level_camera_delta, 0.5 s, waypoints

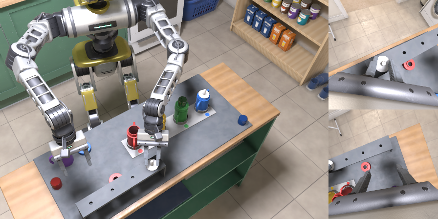R -255 985 514, 17 94 -30, -88 1 -47, 73. L -3 1054 576, -2 82 -57, -100 0 3, 31. Base. Camera 1185, 3 79 61, 100 -4 0

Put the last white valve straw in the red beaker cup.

R500500500 L500503500500499500469 B500500500
